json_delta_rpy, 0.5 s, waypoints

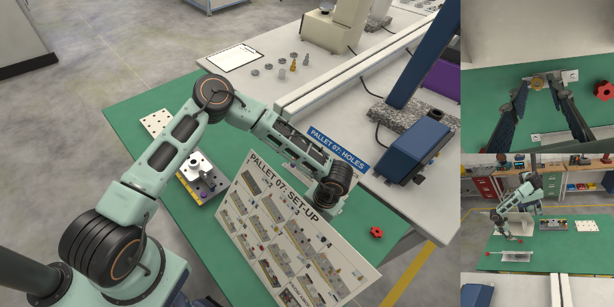R 410 -342 890, 0 0 -100, 31 95 0, 38. Base. Camera 11 -274 1655, 56 31 -77, 47 -88 -2

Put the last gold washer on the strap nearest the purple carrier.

{"arm": {"position": {"x": 0.1, "y": 0.1, "z": 0.1}, "grip": 0.00}, "base": {"forward": 0.1, "left": 0.2, "turn_left": 0.0}}
